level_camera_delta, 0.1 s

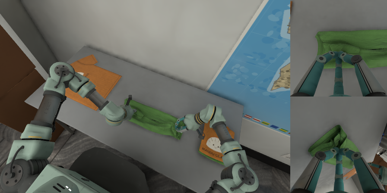R 220 836 311, -50 87 0, -87 -50 0, 0, tips 0 -7 148, 4 5 147, -7 6 148. L -62 818 413, 25 82 52, 96 -29 0, 0, tips 0 5 147, 4 -4 146, -6 -3 147. Base. Camera 888, 2 85 53, 100 -3 0

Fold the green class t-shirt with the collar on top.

R503484494499500500535t500528481i473481475m532480472 L496468503500500500533t500475482i472517475m529517474 B500500500
